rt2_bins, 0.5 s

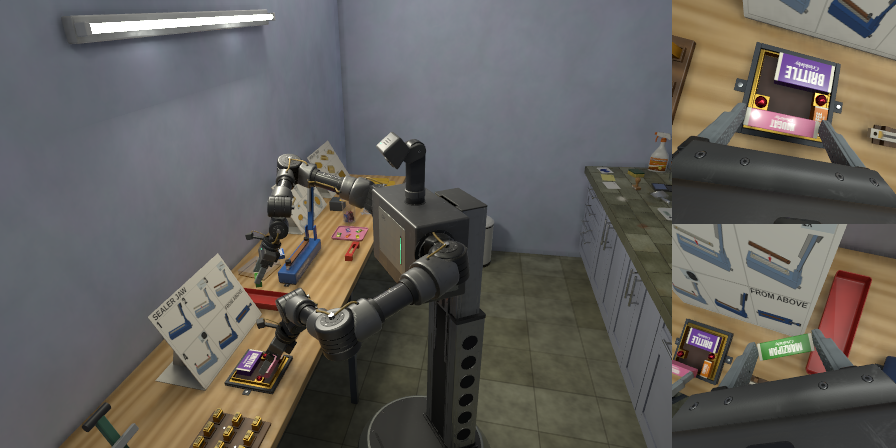R 560 -279 203, 49 -4 -87, -8 -100 0, 75. L 581 49 74, 43 -28 -86, -56 -83 0, 101. Base. Camera 658 1259 1076, -24 -88 -41, -96 29 -6

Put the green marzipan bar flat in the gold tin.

0 128 128 128 128 128 128 104 128 128 127 128 128 128 43 128 128 128
